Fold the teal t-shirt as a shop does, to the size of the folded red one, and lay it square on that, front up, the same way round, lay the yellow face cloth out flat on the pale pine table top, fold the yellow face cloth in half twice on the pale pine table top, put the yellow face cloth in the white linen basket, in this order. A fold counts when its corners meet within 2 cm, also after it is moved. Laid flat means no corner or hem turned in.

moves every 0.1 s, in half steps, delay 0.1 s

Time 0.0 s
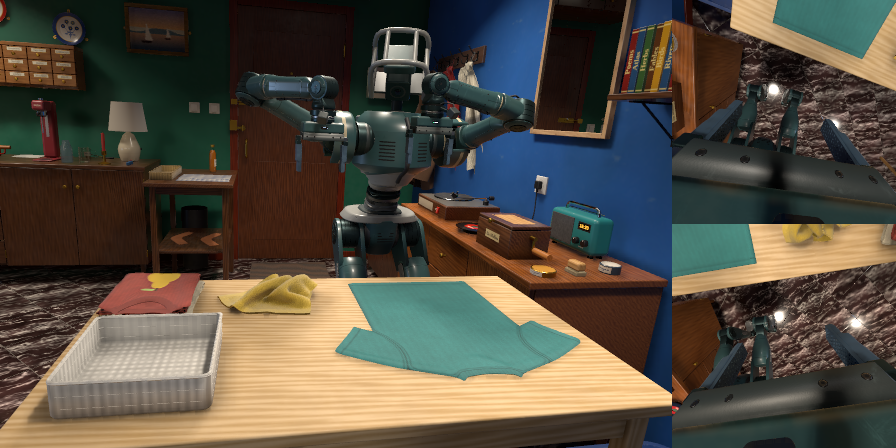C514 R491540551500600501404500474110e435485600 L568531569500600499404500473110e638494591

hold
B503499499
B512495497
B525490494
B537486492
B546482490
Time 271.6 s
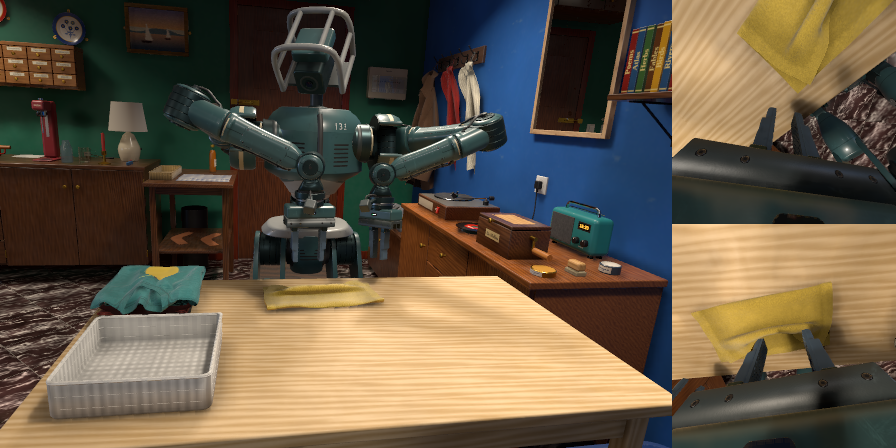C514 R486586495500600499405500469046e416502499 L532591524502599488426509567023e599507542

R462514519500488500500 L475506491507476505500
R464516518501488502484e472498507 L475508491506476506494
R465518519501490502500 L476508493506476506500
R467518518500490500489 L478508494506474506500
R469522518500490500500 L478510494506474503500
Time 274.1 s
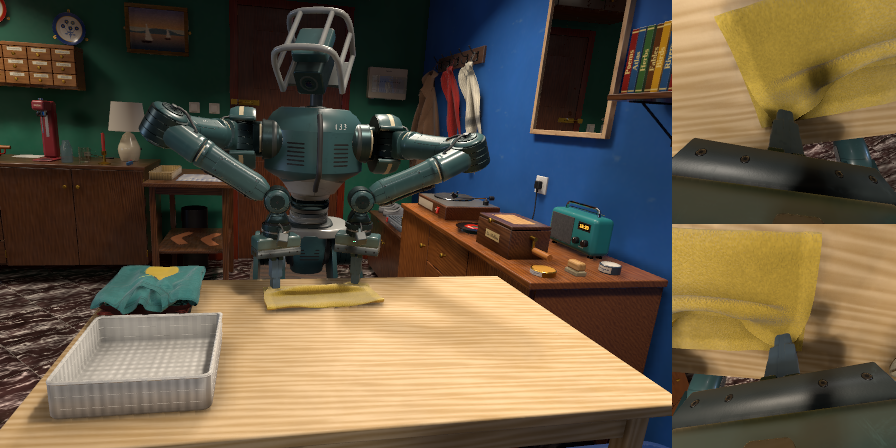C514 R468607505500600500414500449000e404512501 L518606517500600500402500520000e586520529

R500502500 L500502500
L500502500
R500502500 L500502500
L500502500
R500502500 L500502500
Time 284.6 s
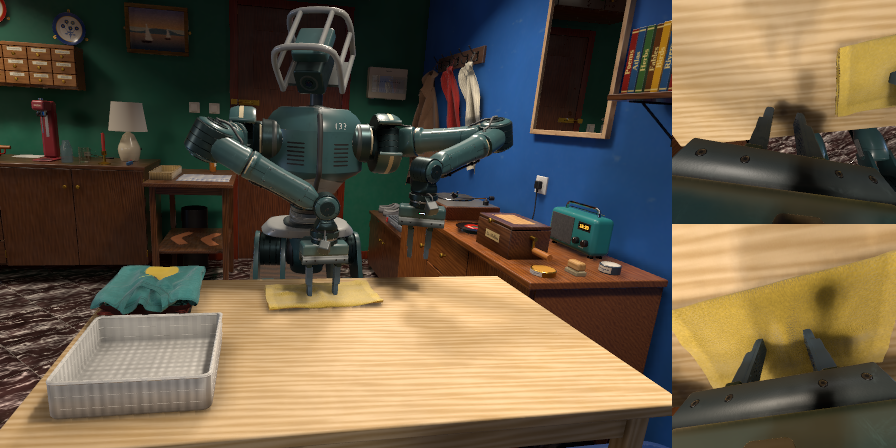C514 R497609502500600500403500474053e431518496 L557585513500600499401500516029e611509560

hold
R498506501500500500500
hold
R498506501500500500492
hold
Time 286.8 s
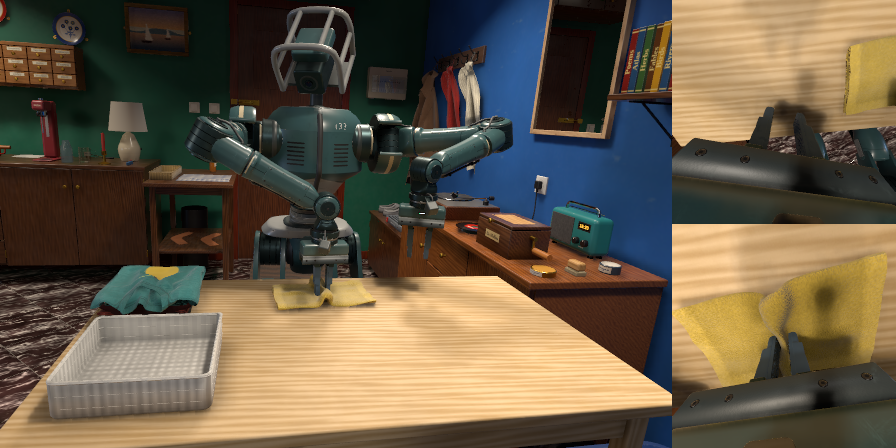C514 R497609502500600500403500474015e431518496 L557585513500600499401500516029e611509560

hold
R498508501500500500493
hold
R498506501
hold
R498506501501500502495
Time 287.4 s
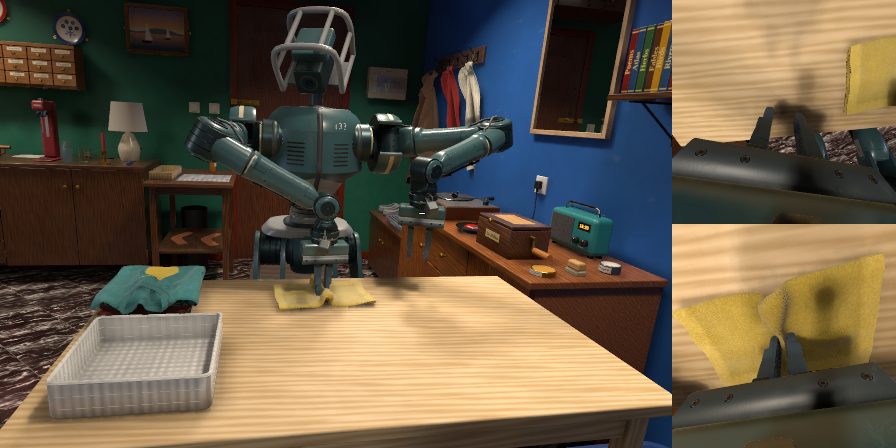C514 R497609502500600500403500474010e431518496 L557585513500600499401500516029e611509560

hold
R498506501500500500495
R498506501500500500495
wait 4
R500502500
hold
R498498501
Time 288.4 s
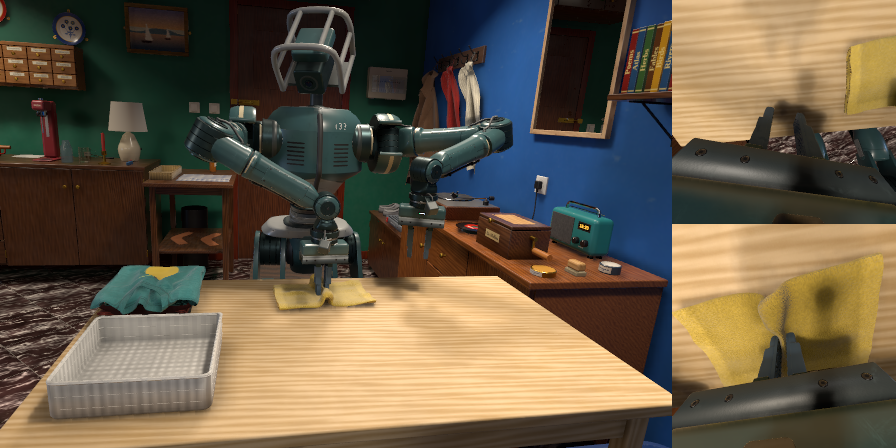C514 R497609502500600500403500475009e431518496 L557585513500600499401500516029e611509560

R498490501
R500482500
R500476500
R500472500503500501500
R500468500
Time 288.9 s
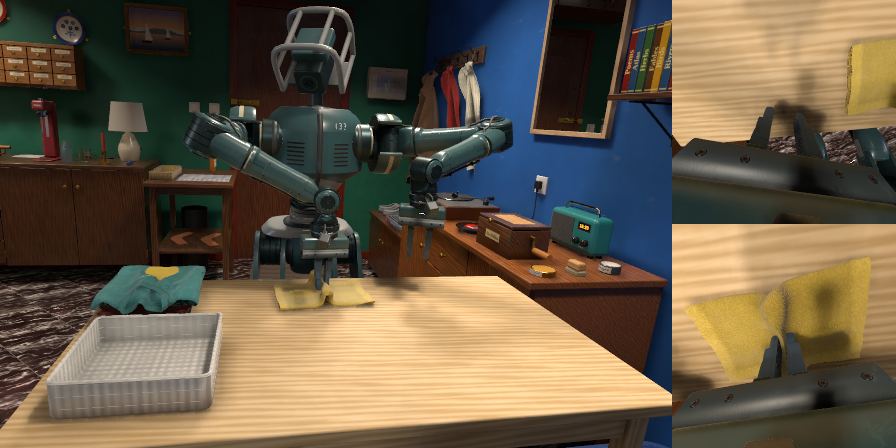C514 R497604502500600500403500474009e429515496 L557585513500600499401500516029e611509560

R500466500
R500466500
R500466500
R500464500
R503464501
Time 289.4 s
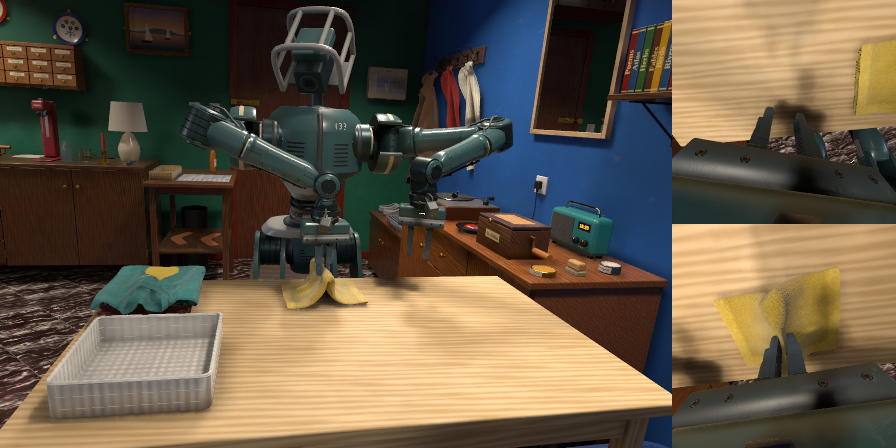C514 R497594502500600501403500474009e427510497 L557585513500600499401500516029e611509560

R503466501
R504466500
R504466500
R505468502
R505468502
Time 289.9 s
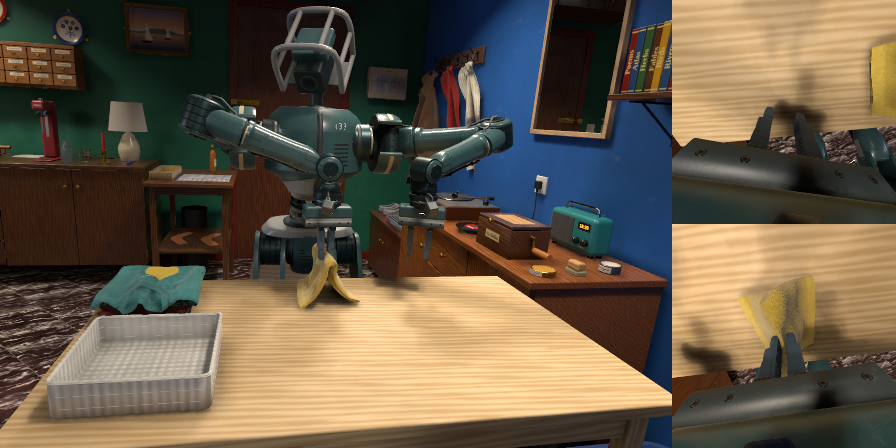C514 R498585502500600501403500474009e427505497 L557585513500600499401500516029e611509560

R507470501
R512470500
R517472502e516480505
R520474503
R522478502
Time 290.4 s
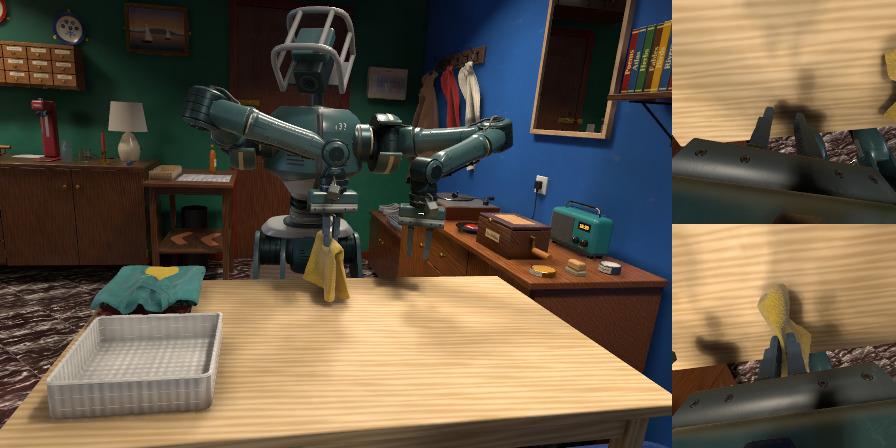C514 R502577502499600501403500474009e430501498 L557585513500600499401500516029e611509560

R520480503
R517486502
R513488499
R509492500
R504496500
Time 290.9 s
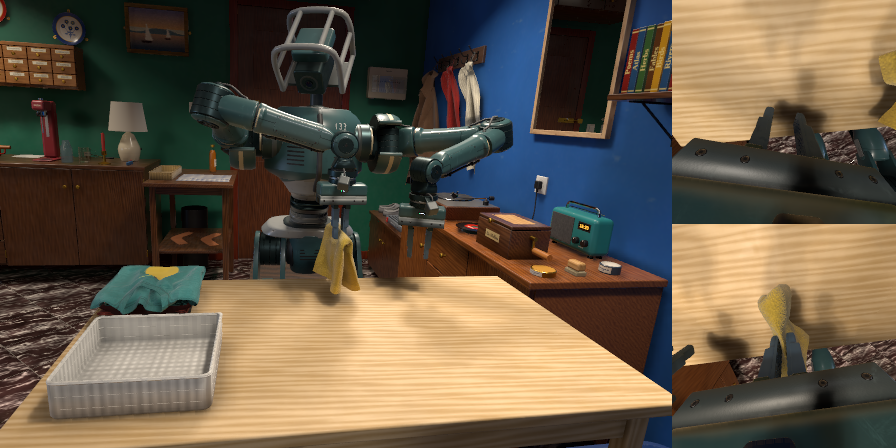C514 R506573502500600501403500474009e433500499 L557585513500600499401500516029e611509560

hold
hold
R500500500
hold
hold
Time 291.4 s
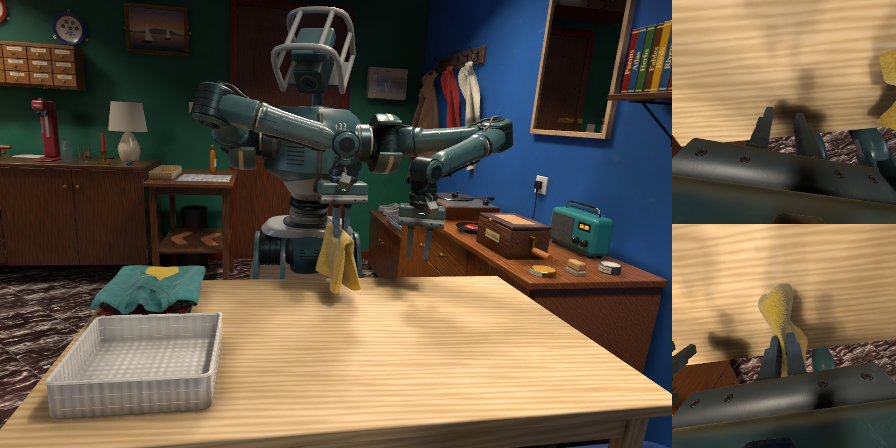C514 R506573502500600501403500474009e433500499 L557585513500600499401500516029e611509560

hold
hold
hold
hold
hold
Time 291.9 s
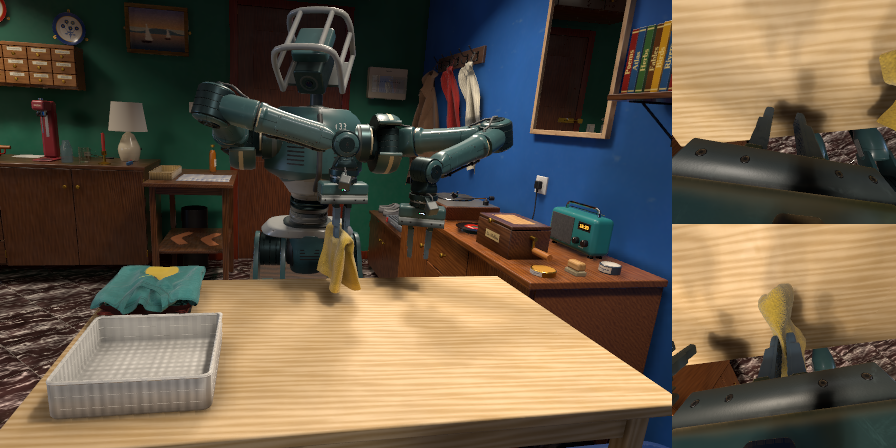C514 R506573502500600501403500474009e433500499 L557585513500600499401500516029e611509560

hold
hold
hold
hold
hold
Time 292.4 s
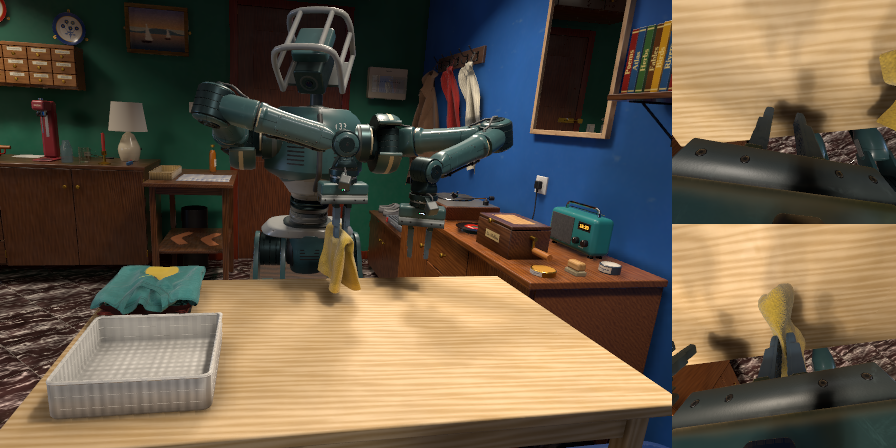C514 R506573502500600501403500474009e433500499 L557585513500600499401500516029e611509560

hold
hold
hold
hold
hold
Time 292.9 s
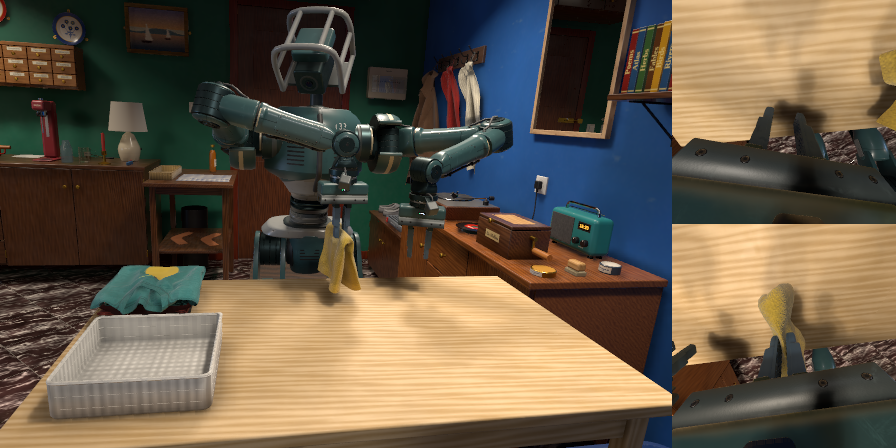C514 R506573502500600501403500474009e433500499 L557585513500600499401500516029e611509560

hold
hold
hold
hold
hold
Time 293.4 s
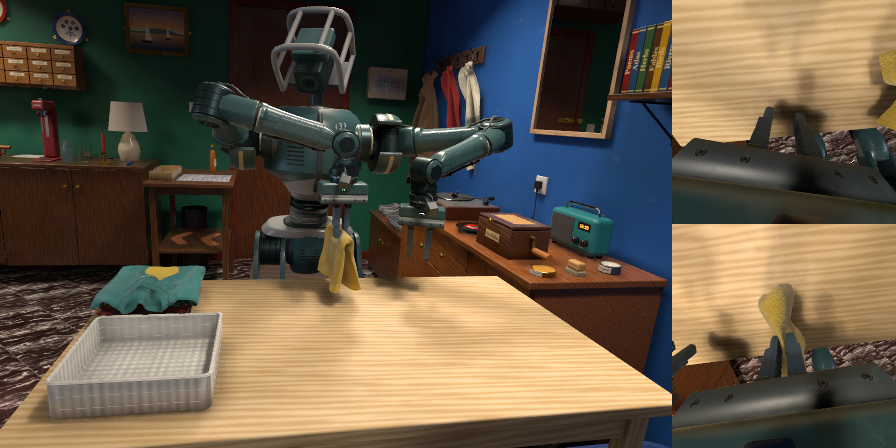C514 R506573502500600501403500474009e433500499 L557585513500600499401500516029e611509560

hold
hold
hold
R500502500499500498500
R500504500500500496500
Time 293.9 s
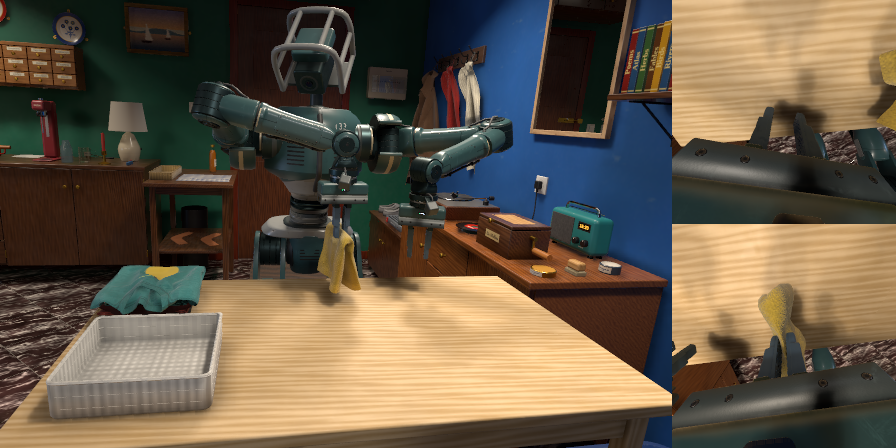C514 R506573502500600500403500474009e433500499 L557585513500600499401500516029e611509560

R497504499502500495500
R497506499503500494500
R496510500503500489500
R495512498502500487500
R495512498502500487500
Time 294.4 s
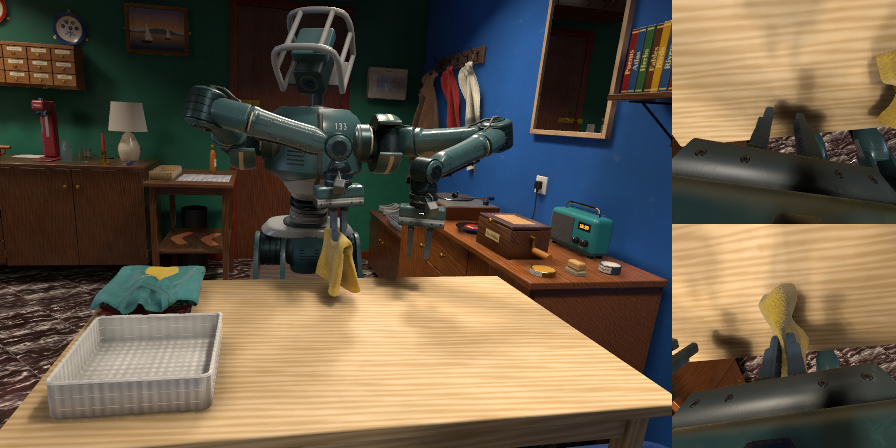C514 R506575502507600502404508474009e429502498 L557585513500600499401500516029e611509560

R493512499504500486500
R490512499503500485500
R489514497503500485500
R489514497505500484500
R489514497505500484500
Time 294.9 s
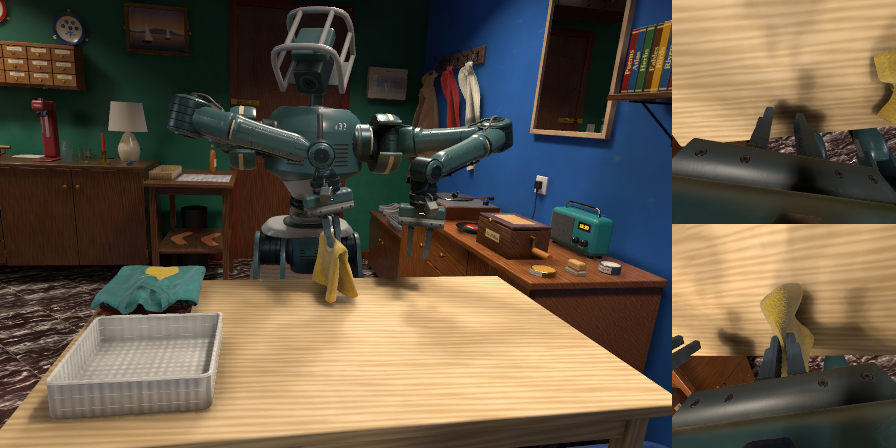C514 R503579502522597506406522475009e418508498 L557585513500600499401500516029e611509560

R488512495503500485500
R485514494503500485500
R484514495503500485500
R482514496505500484500
R481514495506500485500
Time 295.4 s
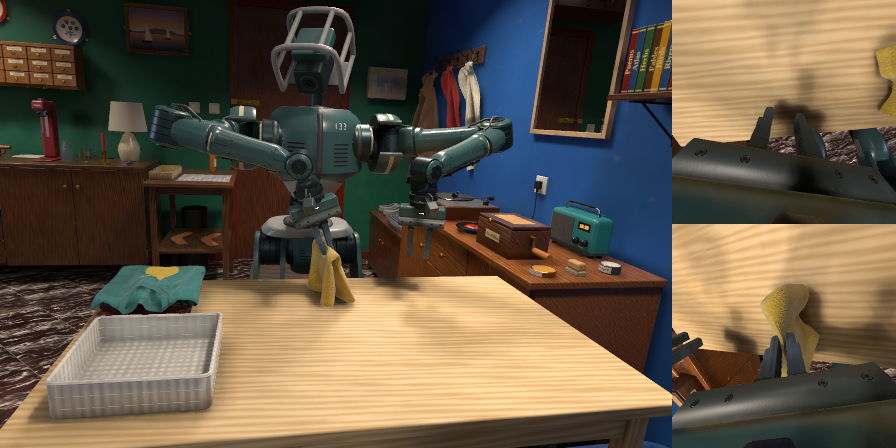C514 R499582501534594508409535476009e408513499 L557585513500600499401500516029e611509560

R478516494504500486500
R478516494503500485500
R476518493503500485500
R473522492506498485500
R471526493506498485500e457522522
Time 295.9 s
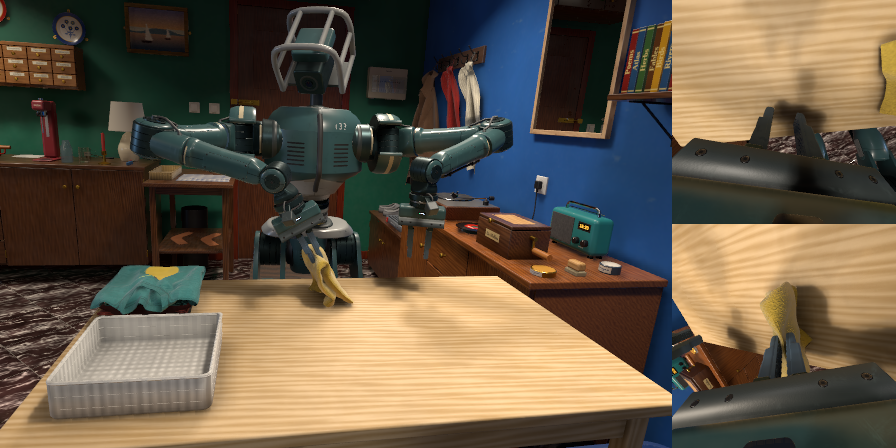C514 R492588499547587513416549477008e394521504 L557585513500600499401500516029e611509560

R470528491503500485500
R470530491503500485500
R467530491503500485500
R469528490504500486500
R470528491503500489500
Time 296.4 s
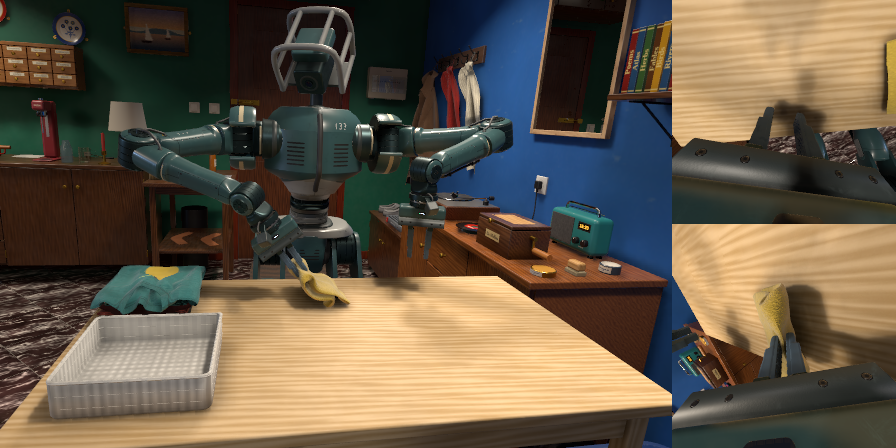C514 R484596496558580515423560479008e384529511 L557585513500600499401500516029e611509560

R471530493502500492500
R473528492502500492500
R478524494
R481522495502500495500
R484518495502500495500
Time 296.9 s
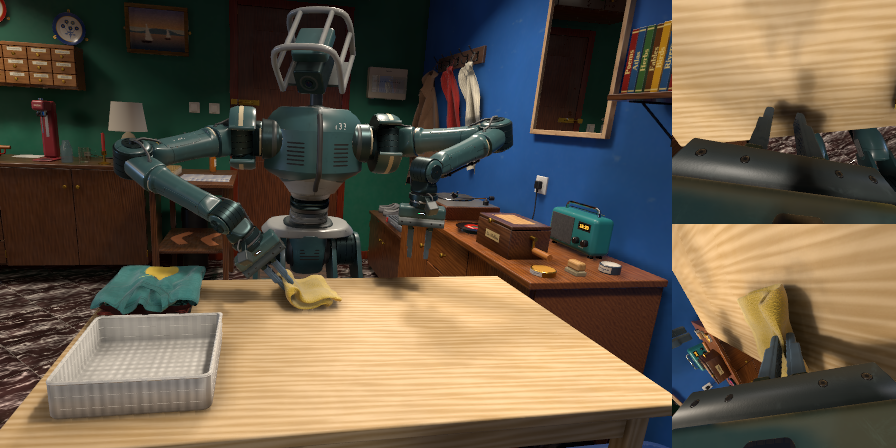C514 R477602495563576517426565480008e379533515 L557585513500600499401500516029e611509560

R486514496
R492508498501500497500
R497506499
hold
hold
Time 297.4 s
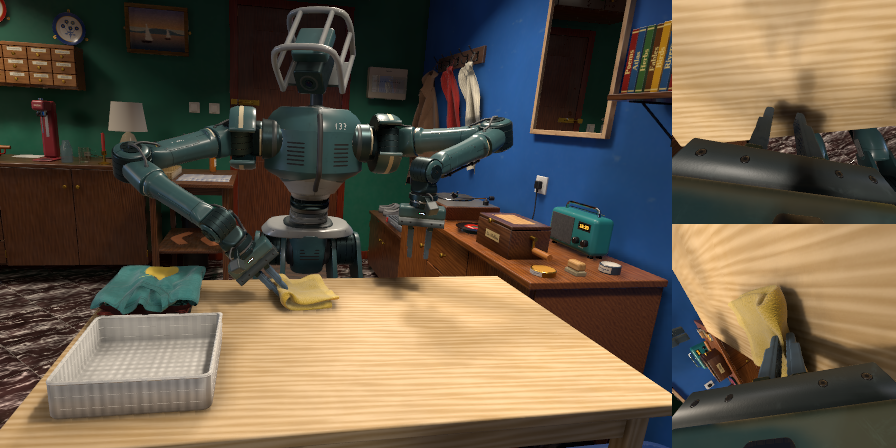C514 R475605494564575517428567481008e378535517 L557585513500600499401500516029e611509560

hold
R503496501500500500514
R506492503500500500530
R511490503
R514490504499500498529
R514488504
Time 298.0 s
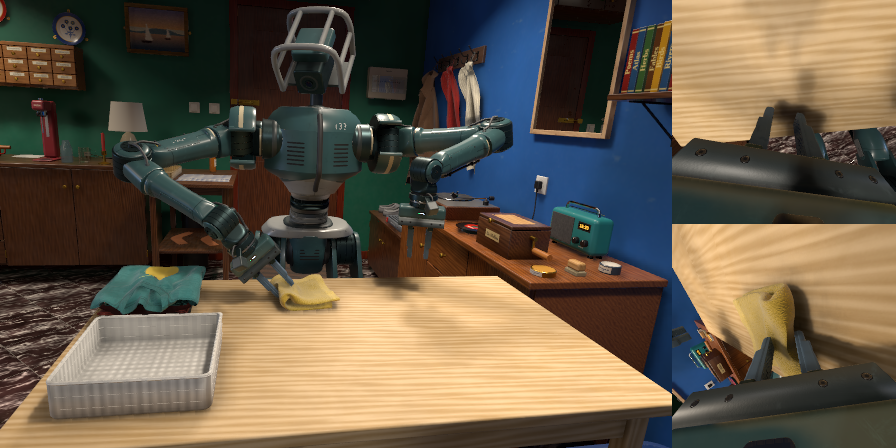C514 R477603494565574517428567481040e378535517 L557585513500600499401500516029e611509560

R511488503
R507492501
R503498501
R495500498
R487500498
